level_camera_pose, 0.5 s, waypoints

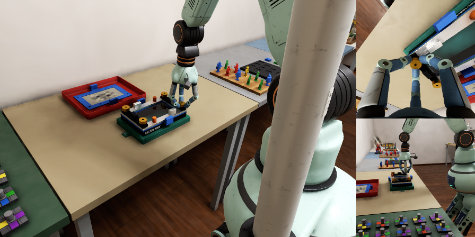R 48 434 758, 1 100 0, -90 1 43, 20, tips 0 -18 146, 16 8 146, -15 9 146. Base. Camera 509, 4 55 83, 100 -8 0
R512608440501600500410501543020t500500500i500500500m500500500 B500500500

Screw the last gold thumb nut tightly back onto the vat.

R512608440500600500506500600005t500510496i487495494m511492494
